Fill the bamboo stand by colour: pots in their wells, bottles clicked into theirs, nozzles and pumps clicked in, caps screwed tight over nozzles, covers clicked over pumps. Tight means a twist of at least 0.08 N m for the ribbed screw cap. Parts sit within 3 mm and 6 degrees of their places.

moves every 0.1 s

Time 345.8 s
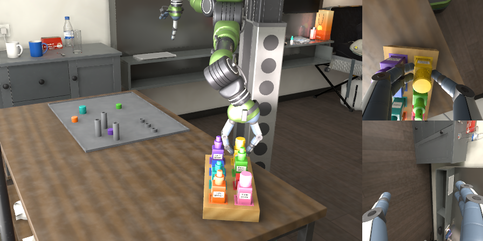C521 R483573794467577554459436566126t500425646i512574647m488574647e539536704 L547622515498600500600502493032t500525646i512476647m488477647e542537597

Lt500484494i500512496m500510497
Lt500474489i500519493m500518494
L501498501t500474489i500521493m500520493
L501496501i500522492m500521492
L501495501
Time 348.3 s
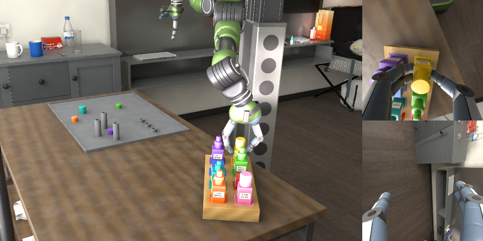C521 R483573794467577554459437566126t500425646i512574647m488574647e539536704 L547622515495600501600505494027t500522644i512477646m488477646e542537596

L500513503
L500517505
L500521506
L500521505
L500520505i500521493m500520494
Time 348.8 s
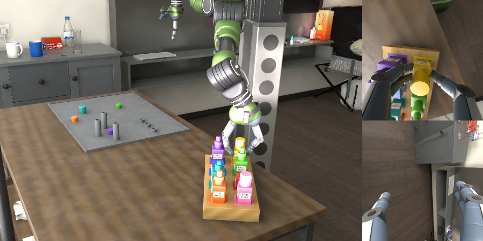C521 R483574795466577554459437566126t500425646i512574647m488574647e539536704 L547624515495600499600505494027t500521643i512477645m488476645e542537596

L500515504
L500509503
L500505502
L500503501
L500502501
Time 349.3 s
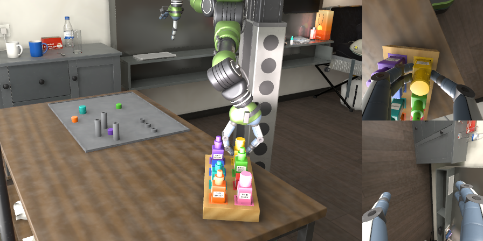C521 R483573794467577554459437566126t500425646i512574647m488574647e539536704 L547623515495600501600505494027t500521643i512476646m488476645e542537596

hold
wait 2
L500501501t500481494i500517496m500516496
L500499501t500487497i500512498m500511498
L500497500t500492498i500509498m500508498
L500496500t500494499i500507498m500506499
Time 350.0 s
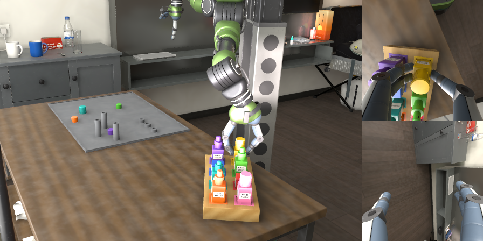C521 R483573794467577554459436566126t500425646i512574647m488574647e539536704 L547623515495600501600505494029t500522644i512476647m488476646e542537596

L500496500t500496499i500506498m500505499
L500495501t500497500i500504499m500503500
Li500503499
Lt500497499m500502499
Lt500498499i500502499
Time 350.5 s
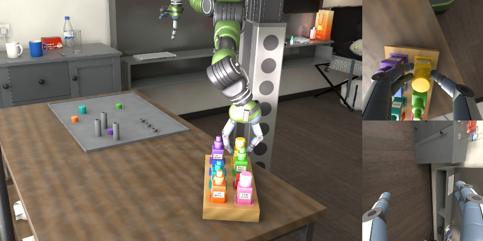C521 R483573794467577554459436566126t500425646i512574647m488574647e539536704 L547622515495600501600505494031t500524645i512476647m488475646e542537597

Lm500501499
Li500502500m500501500
Lt500499500i500501500
Lm500501500
L500498500t500501500i500499500m500499500
L500497500t500502500i500498500m500498500
L501494500t500504500i500496500m500496500
L501484501t500503500m500498500
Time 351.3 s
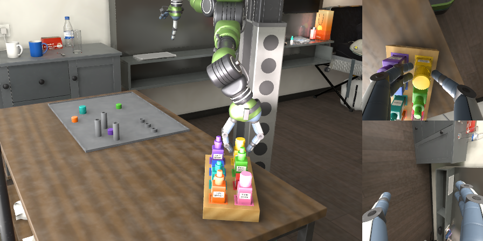C521 R483573794467577554459436566126t500425646i512574647m488574647e539536704 L547620515495600501600505494037t500527645i512473647m488472647e542537597

L501471501500499500500t500503500
L499451502500494500500m500499500
L495438505500487500500
L481439517500479500500
L465452530499473501500
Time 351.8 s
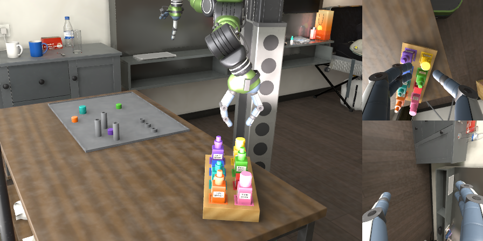C521 R483573794467577554459436566126t500425646i512574647m488574647e539536704 L544598518495600499599505511041t500529645i512471647m488471647e542538601

L450474543490469504500
L442490550481468508500
L440500553479468512500
L439503551483468517500
L435504544490469520500
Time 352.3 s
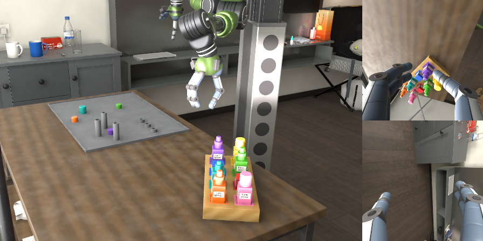C521 R483573794467577554459437566126t500425646i512574647m488574647e539536704 L518594538487595471581527551041t500529645i512471647m488471647e548537620

L431505537497470522500
L428504537505471522500
L430505544511471521500
L438504556517471516500
L448504565521471510500
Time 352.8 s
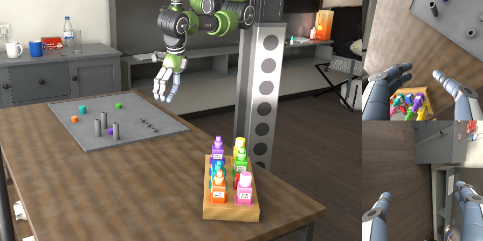C521 R483573794467577554459436566126t500425646i512574647m488574647e539536704 L488596557475592471541537583041t500529645i512471647m488471647e554537622

L450503566524470502500
L447503561524469494500
L441504555522468487500
L438504551519468484500
L437504551513468488500
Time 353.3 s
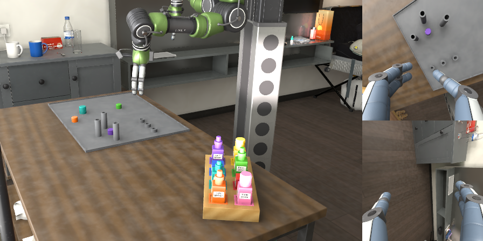C521 R483573794467577554459437566126t500425646i512574647m488574647e539536704 L464598583496600493499507600041t500529645i512471647m488471647e544538611

L437503552507468494500
L439503553503467499500
L439503553502467501500
L439503553502467501500
L438503552501467501500
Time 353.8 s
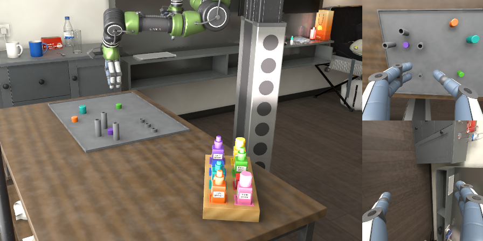C521 R483573794467577554459437566126t500425646i512574647m488574647e539536704 L436599605503600496452504588041t500529645i512471647m488471647e530537608

L438504551501467501500
L438504551501467502500
L438504551501467502500
L441505551501468502500
L449510544500472502500
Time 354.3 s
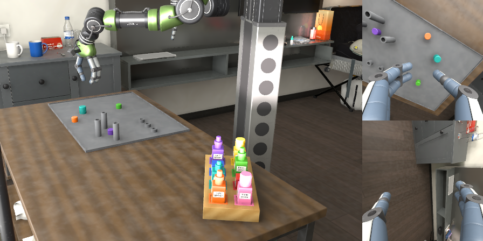C521 R483573794467577554459437566126t500425646i512574647m488574647e539536704 L409601627503600498417504555041t500529645i512471647m488471647e510532612

L461515534500478502500
L476517521500486502500
L489515510501492501500
L497509503
hold
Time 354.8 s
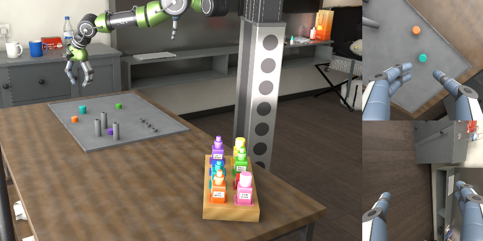C521 R483574794467577554459437566126t500425646i512574647m488574647e539536704 L401607634503600499408503540041t500529645i512471647m488471647e498526617

L501500500500500501500
hold
hold
hold
hold
L501500498
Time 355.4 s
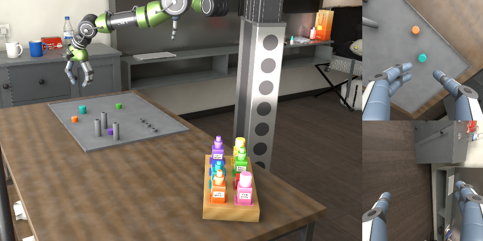C521 R483574794467577554459437566126t500425646i512574647m488574647e539536704 L401607634502600499408502540041t500529645i512471647m488471647e498526617

hold
hold
hold
R501500500
R501504500e500504501 L502503499e499504500
R501512500e500512501 L502511499e499512500
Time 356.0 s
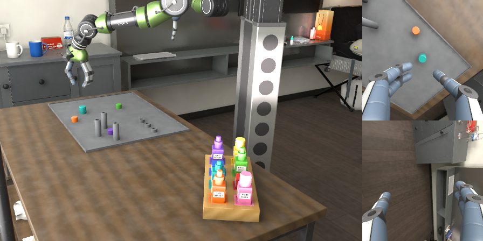C521 R483574795467577554459437566126t500425646i512574647m488574647e539536704 L401608634502600499408502540041t500529645i512471647m488471647e498526617

R501521499e500520500 L502521500e499519500
R501528499e501524499 L501529500e497523501
R501529499e501525499 L500530500e496523501
R501528500e500525500 L500528499e497524500
R501525500e500525500 L500524499e499525500
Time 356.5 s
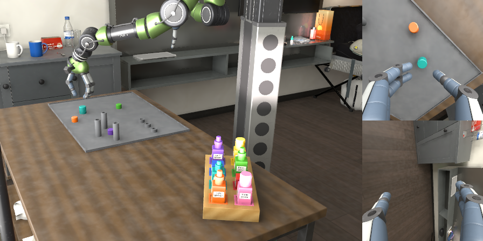C521 R483587794467577554459437566126t500425646i512574647m488574647e539546704 L401621634502600499408503540041t500529645i512471647m488471647e497535617

R502524500e500526501 L501523499e500525500
R502520499e500526501 L501520500e501526500
R501514499e499522502 L501514500e502523500
L501506500
hold
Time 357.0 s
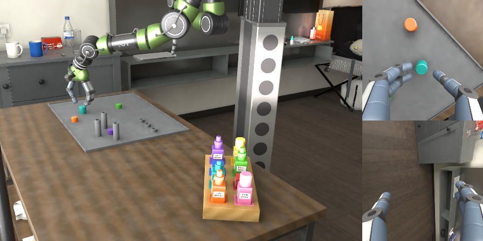C521 R483593794467577554459437566126t500425646i512574647m488574647e539556704 L401627634502600499408502540041t500529645i512471647m488471647e498546617

hold
hold
hold
L502504500t500497500i500503500m500503500
L503508501t500499500i500502500m500501500
L503513501t500498500i500503500m500503500
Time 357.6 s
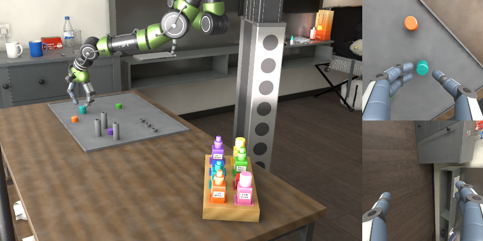C521 R483593794467577554459437566126t500425646i512574647m488574647e539556704 L401629634502600499408503540038t500528645i512473647m488473647e498546617

L502515500m500501500
L501513500t500500501i500501500
L500510499t500499500m500501500
hold
hold
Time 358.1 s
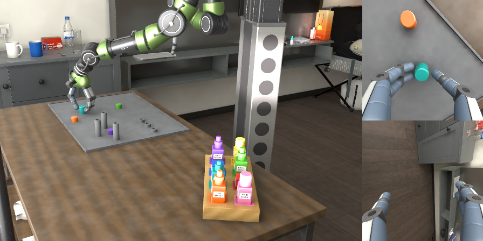C521 R483594794467577554459437566126t500425646i512574647m488574647e539556704 L401634634502600499408502540035t500527645i512474647m488474647e495544617

L502500500
hold
hold
Lt500496500i500505500m500504500
Lt500495500i500506500m500505500
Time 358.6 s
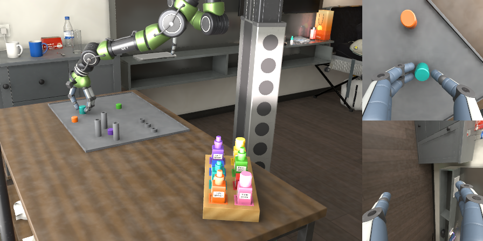C521 R483594794467577554459437566126t500425646i512574647m488574647e539556704 L401634634502600499408502540031t500525645i512477647m488476647e495544617

Li500506500m500505500
Lt500495500i500506500m500505500
Lt500495500i500506500m500505500
Lt500495500i500506500m500505500
Lt500499500i500502499m500501500
Lt500495498i500504498m500503499
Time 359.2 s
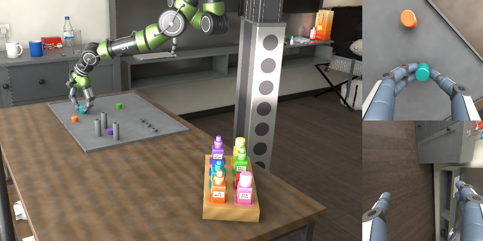C521 R483594794467577554459437566126t500425646i512574647m488574647e539556704 L401634634502600499408502540021t500520646i512482648m488482647e495544617

Lt500491497i500507497m500506498
Lt500488496i500510497m500508497
L501497499t500489496
L501486499i500510497m500509497
L503472497500499500500
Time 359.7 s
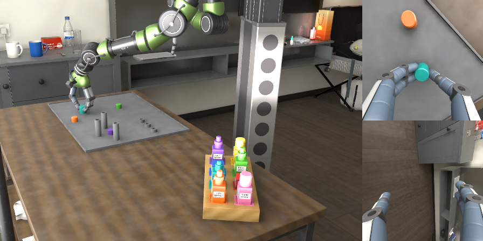C521 R482594794467577554459437566126t500425646i512574647m488574647e539556704 L401633634502600499408503540019t500518645i512482647m488483647e496545617

L511458487500495500500
R502499500 L522452473500490500500
L536461457500485500500
L546474446500483500500
L551486440500482500500
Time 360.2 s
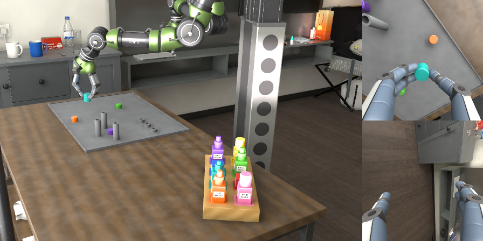C521 R483593795467577554459437566126t500425646i512574647m488574647e539556704 L412617622502600499403502526019t500518645i512482647m488483647e514553612

L552491438500482500500
L552493437500482499500
L552493438500482499500
L552493438500482499500
L552493438499482500500
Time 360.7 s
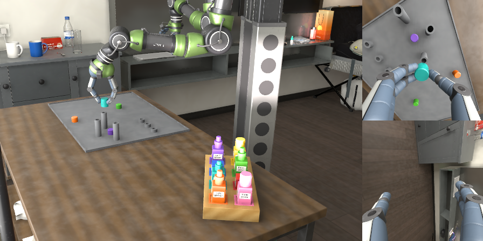C521 R483593794467577554459437566126t500425646i512574647m488574647e539556704 L434613595502600501400502499019t500518645i512482647m488483647e536558609

L553494438499482500500
L552494438499482499500
L552494438499482499500
L552493437499482499500
L553493438499482499500
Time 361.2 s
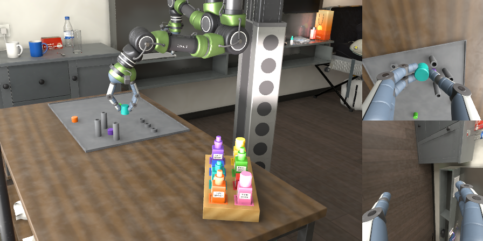C521 R483593794467577554459437566126t500425646i512574647m488574647e539556704 L457610568502600501404502472019t500518645i512482647m488483647e548558613

L552493438499482500500
L552493438499482500500
L552494437499482500500
L552494437499483499500
L552494437500483499500
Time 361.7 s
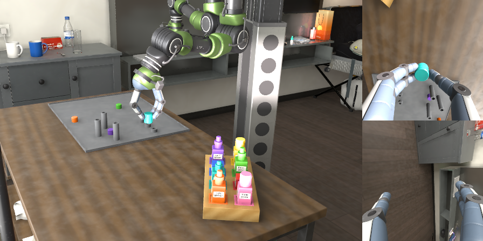C521 R483593794467577554459437566126t500425646i512574647m488574647e539556704 L479607541501600502415502447019t500518645i512482647m488483647e548558616

L552493437500482499500
L552493437499482499500
L553493437499482499500
L553493437499482499500
L553493437500482499500
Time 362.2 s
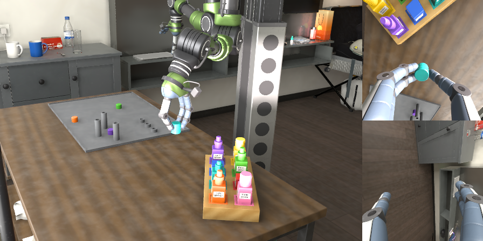C521 R483593794467577554459437566126t500425646i512574647m488574647e539556704 L502604514501600502432502427019t500518645i512482647m488483647e542558606

L552493437499482499500
L552493438499482499500
L550495440499483499500
L543502449500485500500
L534508461499488500500
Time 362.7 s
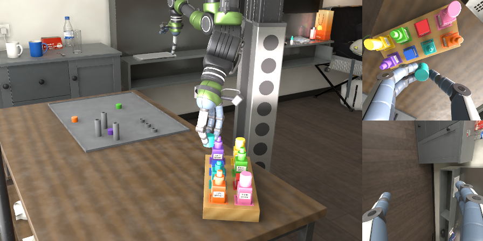C521 R483593794466577554459436566126t500425646i512574647m488574647e539556704 L523602487501600503454503411018t500518645i512482647m488483647e541555587

L522512476499492500500
L512512488
hold
L501503500
hold
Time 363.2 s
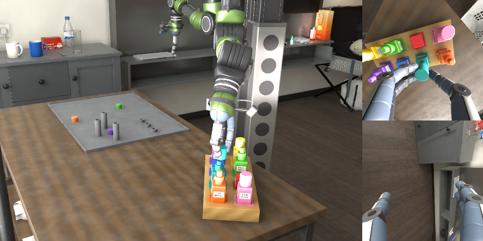C521 R483593794467577554459436566126t500425646i512574647m488574647e539556704 L529606481501600502460502408018t500518645i512482647m488483647e542553582

hold
hold
hold
L500499502
hold
hold
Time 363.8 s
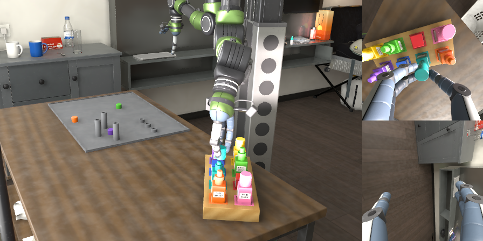C521 R483593794467577554459436566126t500425646i512574647m488574647e539556704 L529607481501600502460502408018t500518645i512482647m488483647e542554582

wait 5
R500499501
R500495501e500495500 Le500494500
R501490501e500489500 Le500489500
R501485501e500484499 Li500511496e500484500
R501484500e500482499 Le500482500
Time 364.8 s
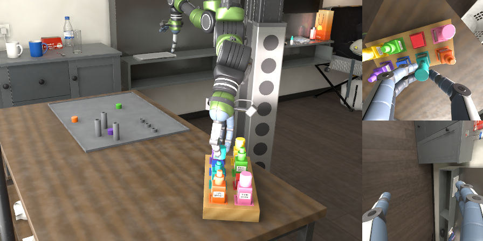C521 R483590794467577554459436566126t500425646i512574647m488574647e539553704 L529606481501600502460502408018t500518645i512482647m488483647e542551582

R501485500e500484500 Le500484500
R501489501e500488500
hold
R500498501
hold
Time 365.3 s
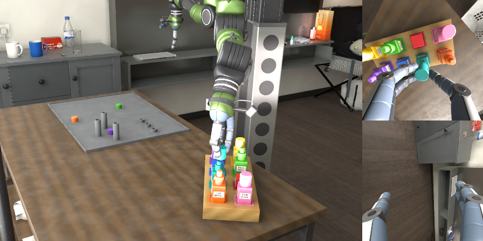C521 R483586794467577554459437566126t500425646i512574647m488574647e539549704 L529607481501600502460502408018t500518645i512483647m488483647e542546582

hold
hold
L499501500501500499500
L498503500502500498500
L498505500
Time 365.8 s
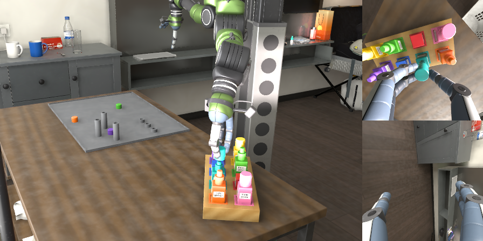C521 R483586794467577554459436566126t500425646i512574647m488574647e539549704 L528607481502600503460504408018t500518645i512483647m488483647e541546581

L499506501
L500506501
L501506501
L501509501
L501511501
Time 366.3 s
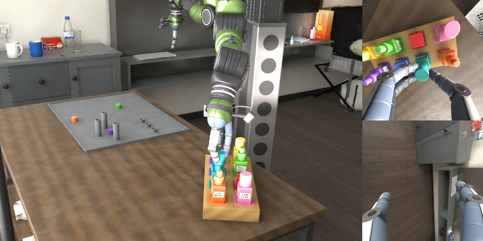C521 R483586794467577554459436566126t500425646i512574647m488574647e539549704 L528611481502600504460505409018t500518645i512483647m488483647e541545580

L501510501
L500508501
L500505501
hold
hold
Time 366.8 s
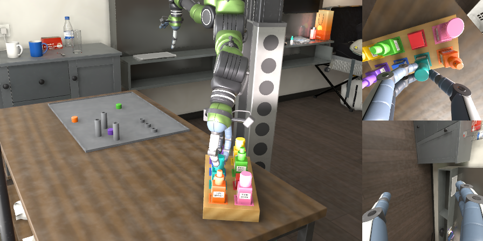C521 R483586794467577554459437566126t500425646i512574647m488574647e539549704 L528613481503600504460504408018t500518645i512483647m488483646e541545580

hold
L500502501500514500500
L500502501500530500500
L500502502501548500500
L500502502501558500500
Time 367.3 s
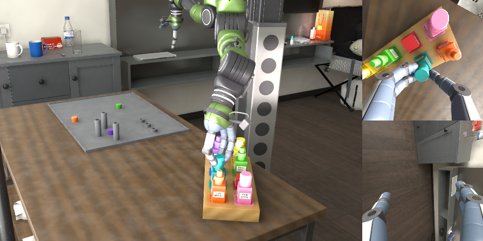C521 R483586794467577554459437566126t500425646i512574647m488574647e539549704 L528613481505600503429505430018t500518645i512483647m488483646e542545578

L500502502500564500500
L500502502500566501500
L501502502500567501500
L501502502501567501500
L501502502501567500500
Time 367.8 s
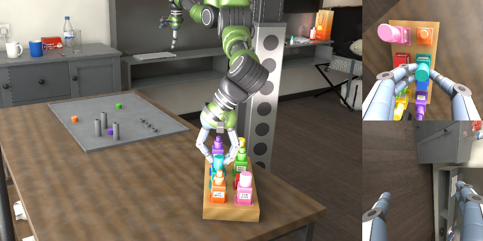C521 R483586794467577554459437566126t500425646i512574647m488574647e539549704 L528614482505600497402506521018t500518645i512483647m488483646e543539565

L501501502501567500500
L501501501501567500500
L501501501502567500500
L502501501502567500500
L502501502501567500500
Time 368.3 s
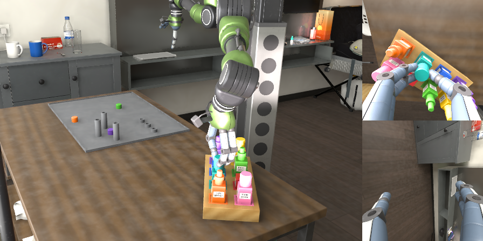C521 R483586794466577554459436566126t500425646i512574647m488574647e539549704 L529614482501600494466506594018t500519645i512483647m488483646e540528550

L501502502501567500500
L501501501501567499500
L501501501501567499500
L501501500501567499500
L501502500501567499500
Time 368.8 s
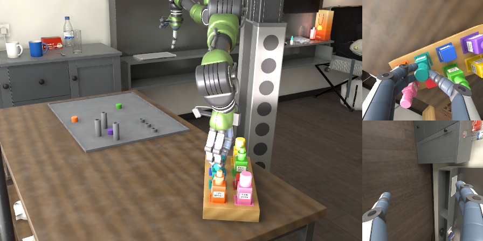C521 R483586794467577554459436566126t500425646i512574647m488574647e539549704 L529614481496600497561505579018t500519645i512483647m488484646e534526548

L501501500500567499500
L501502501500567499500
L500502501500567500500
R501500501 L500501500500567500500
L500501500500567500500
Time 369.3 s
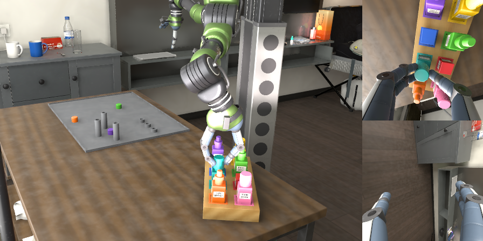C521 R483586794467577554459437566126t500425646i512574647m488574647e539549704 L529614481495600502599506491018t500519645i512483647m488484646e533536561

L500502500499567499500
L500502501499567499500
L500502501499566500500
L500501501499565500500
L500502501499559500500
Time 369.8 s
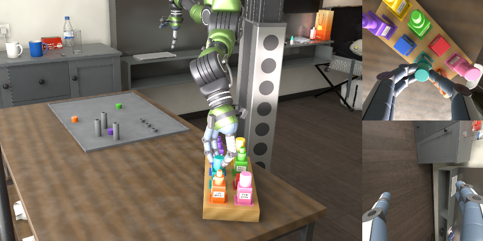C521 R483586794467577554459437566126t500425646i512574647m488574647e539549704 L528614481499600506547505412018t500519645i512483647m488484646e537544576

L500501501499549500500
L501501500499531501500
L500501500499515501500
hold
hold
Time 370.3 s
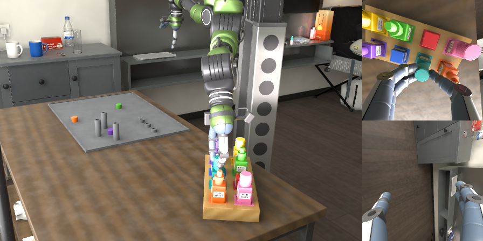C521 R483586794467577554459437566126t500425646i512574647m488574647e539549704 L528614481500600505513504401018t500519645i512483647m488484646e539545580

L501501501
Lt500493498i500508498m500506498
L501499501t500498499i500503499m500502499
L501498501500498501500t500501500i500499500m500499500
L502497501500486501500t500502500i500498500m500498500
L502498502500470501500t500503500i500497500m500497500
L501498502500453500500t500504500i500496500m500496500
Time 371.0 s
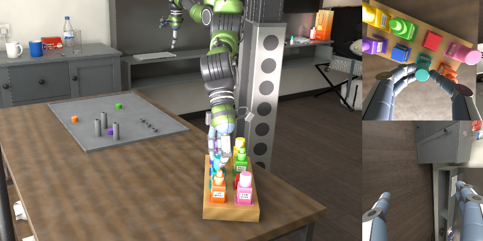C521 R483586794467577554459436566126t500425646i512574647m488574647e539549704 L529614481499600505527505404024t500522645i512480647m488481646e539545580

L501498501500441499500t500506500i500494500m500494500
L501498500499435499500t500504500
L501498500499433499500m500496500
L501499501499433499500
L501498501500433499500
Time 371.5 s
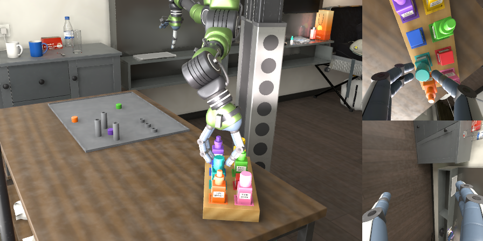C521 R483586794467577554459436566126t500425646i512574647m488574647e539549704 L529614481496600501594504466035t500527645i512475647m488475646e534540569

L501498501500433499500
L500498501500433500500
L501498502501433500500
L501498502501433500500
L501498502501433500500
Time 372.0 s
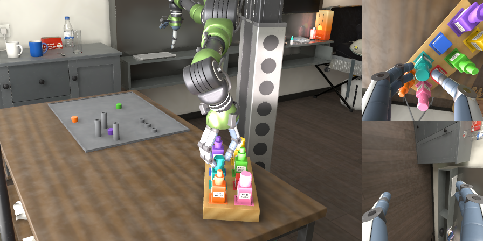C521 R483586794467577554459436566126t500425646i512574647m488574647e539549704 L529613481497600497578504562035t500527645i512475647m488474647e532529552

L501498502500433500500
L501498502500433500500
L501498502501433500500
L500498501501433500500
L500498501501433501500
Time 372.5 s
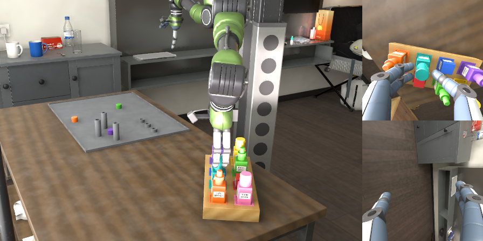C521 R483586794467577554459436566126t500425646i512574647m488574647e539549704 L528613482501600496488504599035t500527645i512475647m488474647e538524546

L500498501500433501500
L500498501500433501500
L500499501500433501500
L500499501500433501500
L500499501500433501500
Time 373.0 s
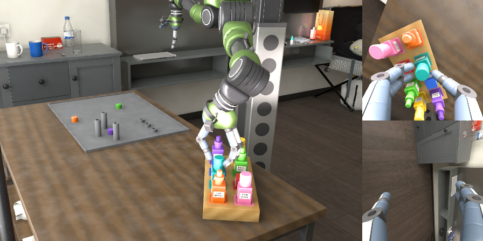C521 R483586794467577554459436566126t500425646i512574647m488574647e539549704 L528613481503600499409503541035t500527645i512475647m488474647e543534558

L500499501500433501500
L501498501499433500500
L501498501499433500500
L501498501499433500500
L500499501499434501500
